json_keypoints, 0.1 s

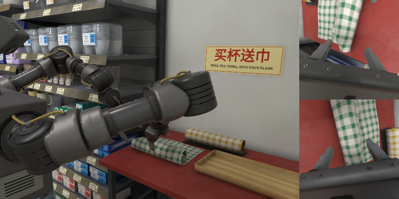R 601 -182 87, 49 31 -82, 86 2 52, 84. L 573 -61 100, 51 -16 -85, -86 -1 -51, 84. Base. Camera -159 -772 466, 75 63 -20, 65 -76 1
{"right": {"points": [543.0, -220.1, 185.0, 556.8, -183.3, 60.3, 645.9, -181.6, 114.2]}, "left": {"points": [511.5, -41.8, 201.3, 527.9, -61.9, 73.0, 617.3, -60.6, 126.7]}, "base": [0.0, 0.0, 0.000]}

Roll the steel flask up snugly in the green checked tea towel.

{"right": {"points": [550.8, -211.8, 168.2, 564.9, -176.2, 43.1, 654.1, -174.8, 97.0]}, "left": {"points": [511.8, -41.9, 201.1, 528.2, -61.9, 72.8, 617.6, -60.6, 126.4]}}
